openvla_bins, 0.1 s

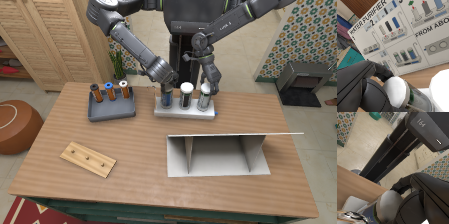R -8 -113 840, -1 60 80, 37 -74 56, 54, tips 12 5 104, 20 71 105, 5 73 105, -8 34 56, -18 33 50. L 169 -102 836, -2 60 80, -52 -69 50, 52, tips 14 -8 105, 20 -73 105, 5 -72 105, -8 -34 55, -18 -33 50. Base. Camera 775, 2 -59 -80

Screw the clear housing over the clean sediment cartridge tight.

128 128 129 128 149 156 114 129 137 125 127 123 127 128 123 127 128 128 126 128 128 127 128 128 128 128 149 156 110 128 125 127 128 130 128 128 129 128 128 128 127 128 128 128 128 128 128
